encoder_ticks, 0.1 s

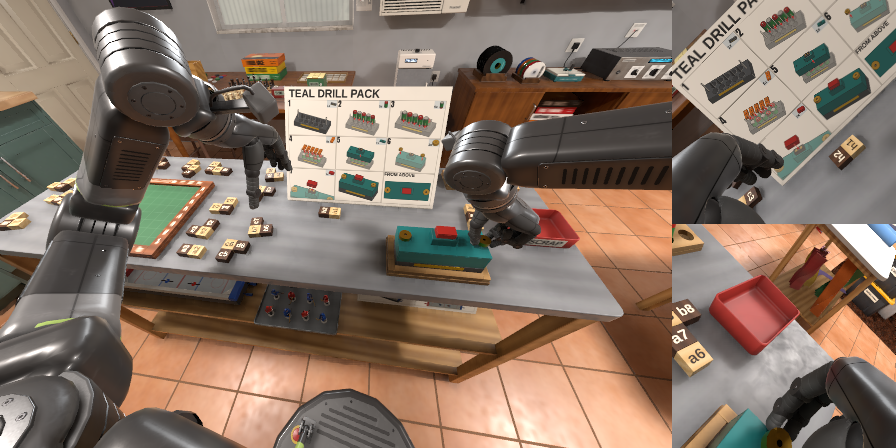R joints 131 20 -123 103 94 -94 141, 489 -154 57, 0 0 -100, 37 -93 0, 16, tips 16 31 124, 24 62 125, 6 62 126, -9 40 61, -21 39 55. L joints 80 53 -31 127 72 -115 54, 420 256 167, -1 0 -100, -100 0 1, 96, tips 15 12 123, 21 -106 124, 4 -106 125, -13 -107 122, -28 -104 102. Torso joints 209. Base. Head 18 40. Camera 136 28 413, 64 24 -73, 31 -95 -4
3534,2273,654,3224,3116,976,3649,16,16,31,124,24,62,125,6,62,126,-9,40,61,-21,39,55,2954,2656,1701,3495,2864,736,2658,96,15,12,123,21,-106,124,4,-106,125,-13,-107,122,-28,-104,102,209,0,0,2048,2253,2504

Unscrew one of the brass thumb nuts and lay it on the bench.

3559,2354,654,3340,2978,1089,3447,2,16,45,120,22,54,123,6,54,123,-10,40,58,-21,40,53,2955,2655,1700,3494,2864,735,2657,96,15,12,123,21,-106,124,4,-106,125,-13,-107,122,-28,-104,102,209,0,0,2048,2253,2504
